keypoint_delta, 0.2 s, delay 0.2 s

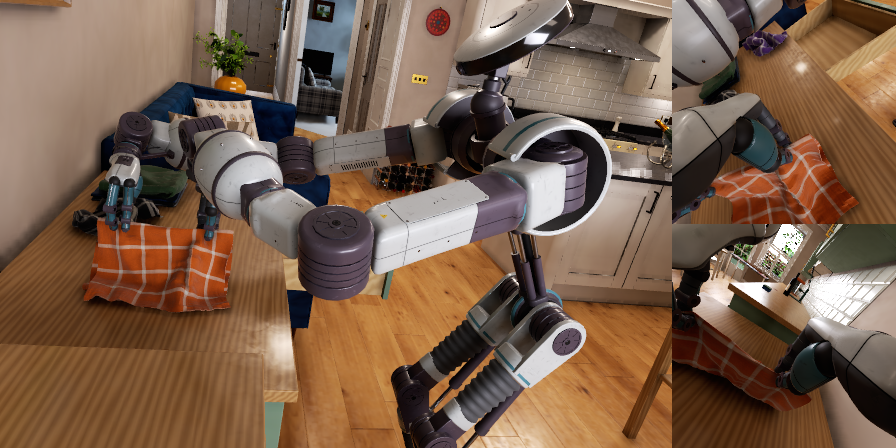R -425 478 1071, 4 94 -34, 13 -34 -93, 0, tips 20 45 154, 31 61 155, 4 60 154. L -231 480 1100, 4 98 -21, 16 -21 -96, 0, tips 21 -45 153, 31 -63 155, 4 -57 153. Base. Camera 1436, 5 35 93, 99 -15 0

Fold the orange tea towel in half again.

R493539535504491476504488478t506540481i497475488m503489494 L496535532502495485502498484t505462483i497526487m502509495 B500500500
